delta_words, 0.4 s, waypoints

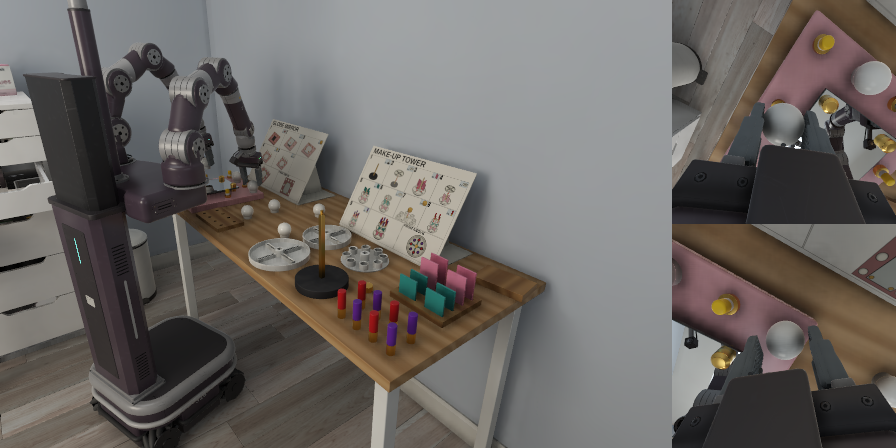R -333 528 1652, 5 98 19, 97 0 -26, 52. L -551 485 1785, 10 98 17, 86 0 -51, 43. Base. Camera 600, 0 40 92, 100 -1 0

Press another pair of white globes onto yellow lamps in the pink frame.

R up 26 tipaway 0 L right 66 up 24 away 41 cw 4 close 10 B500500500
